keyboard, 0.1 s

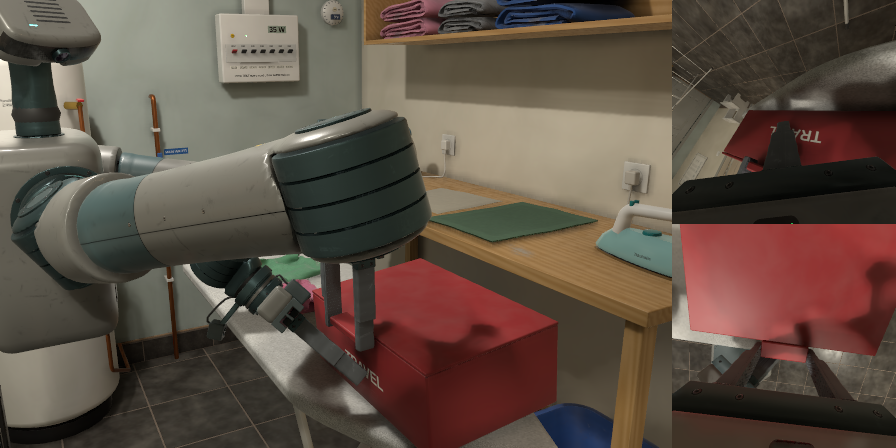R 12 359 782, 3 100 2, 46 0 -89, 80. L 22 429 780, 75 62 -21, -7 40 91, 0. Base. Camera 1369, 0 25 97, 100 2 0

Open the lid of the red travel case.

R> f1 x10 L> a2 s1
